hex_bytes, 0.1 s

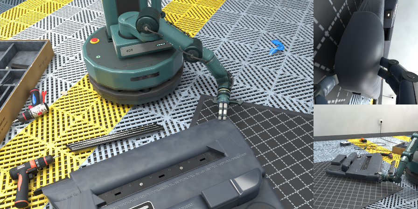R 232 975 922, -20 26 -95, -5 -97 -26, 49, tips 0 -40 121, 10 25 124, -10 23 124. Camera 1049, -4 68 73, 100 6 0

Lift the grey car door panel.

8157D076881283E7F2AD5800800800800800800800800800
